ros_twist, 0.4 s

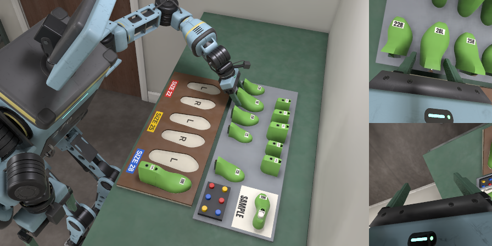R 401 -372 298, 0 0 -100, 0 100 0, 110. L 540 496 36, 49 9 -87, 18 -98 0, 69. Base. Camera 851 -580 1099, -31 59 -74, 88 47 0

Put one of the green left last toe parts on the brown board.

right_twist: {linear: {x: 0.000, y: 0.000, z: 0.000}, angular: {x: 0.00, y: 0.00, z: 0.00}}
right_gripper: {position: 0.110}
left_twist: {linear: {x: 0.000, y: 0.000, z: -0.001}, angular: {x: 0.03, y: -0.01, z: 0.00}}
left_gripper: {position: 0.040}
cmd_vel: {linear: {x: 0.000, y: 0.000}, angular: {z: 0.000}}
